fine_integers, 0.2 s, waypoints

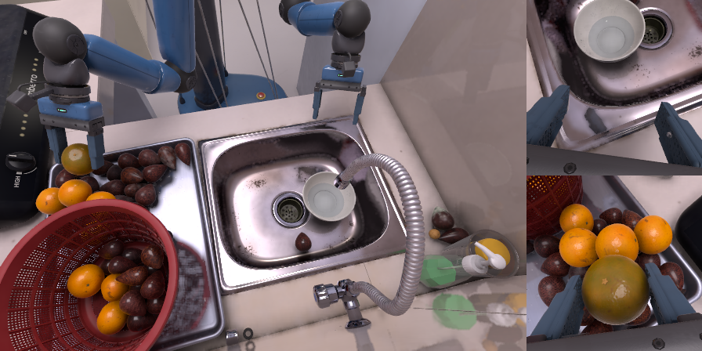R 120 -640 831, 24 -60 -76, -91 -41 4, 66. L 516 -180 766, 30 -47 -83, -95 -25 -19, 94. Camera 577 -665 1332, -21 37 -91, 84 54 3
11962,-64041,83142,22091,-14043,7799,6553,51626,-18029,76618,22025,-17909,8177,9353

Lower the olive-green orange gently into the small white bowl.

16278,-64398,86379,21707,-13040,7089,6336,51671,-18007,76582,22025,-17904,8168,9353
